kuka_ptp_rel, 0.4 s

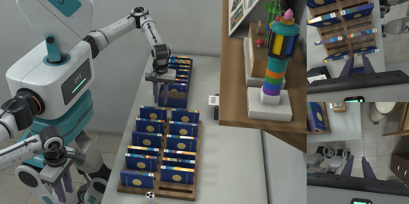R joints 88 93 -75 139 100 -99 47, 269 -350 181, 0 0 -100, 0 -100 0, 32. L joints 109 65 -108 122 96 -86 -27, 379 285 147, 0 1 -100, -99 -14 0, 32. Torso joints 321. Base. Camera 841 -971 1191, -29 73 -62, 93 36 -1

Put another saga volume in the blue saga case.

R: PTP_REL {A1 0.14, A2 -0.04, A3 0.16, A4 -0.03, A5 0.21, A6 -0.20, A7 0.04}
L: PTP_REL {A1 -2.79, A2 -22.53, A3 3.13, A4 -7.08, A5 2.44, A6 3.57, A7 -11.25}
SET_torso({t1 -1.1})
